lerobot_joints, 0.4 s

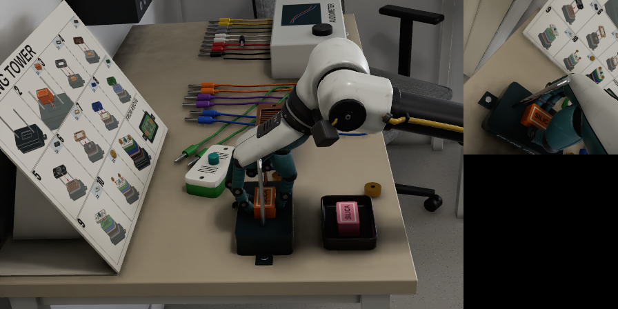R joints 24 4 83 -5 -71 5, 572 -284 899, -1 -8 -100, 99 -13 0, 25, tips 15 27 124, 24 67 125, 6 67 125, -10 43 56, -22 41 51. Torso joints 424. Base. Camera 599 524 1441, 1 -87 -50, -100 3 -8
{"j1.pos": 24.0, "j2.pos": 3.6, "j3.pos": 83.3, "j4.pos": -5.0, "j5.pos": -70.6, "j6.pos": 5.3, "grip.pos": 26, "thumb_x.pos": 15.1, "thumb_y.pos": 27.0, "thumb_z.pos": 124.1, "index_x.pos": 23.5, "index_y.pos": 66.8, "index_z.pos": 125.2, "middle_x.pos": 5.9, "middle_y.pos": 67.3, "middle_z.pos": 124.6, "ring_x.pos": -10.0, "ring_y.pos": 43.1, "ring_z.pos": 55.8, "little_x.pos": -21.7, "little_y.pos": 41.4, "little_z.pos": 51.3, "t1.pos": 424.2, "forward.pos": 0.0, "left.pos": 0.0, "turn_left.pos": 0.0}

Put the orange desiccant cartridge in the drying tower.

{"j1.pos": 24.1, "j2.pos": 3.6, "j3.pos": 83.2, "j4.pos": -5.0, "j5.pos": -70.6, "j6.pos": 5.3, "grip.pos": 34, "thumb_x.pos": 14.8, "thumb_y.pos": 22.7, "thumb_z.pos": 124.2, "index_x.pos": 23.7, "index_y.pos": 71.8, "index_z.pos": 125.2, "middle_x.pos": 6.0, "middle_y.pos": 71.7, "middle_z.pos": 124.4, "ring_x.pos": -10.2, "ring_y.pos": 43.4, "ring_z.pos": 55.5, "little_x.pos": -21.3, "little_y.pos": 41.4, "little_z.pos": 51.3, "t1.pos": 424.2, "forward.pos": 0.0, "left.pos": 0.0, "turn_left.pos": 0.0}
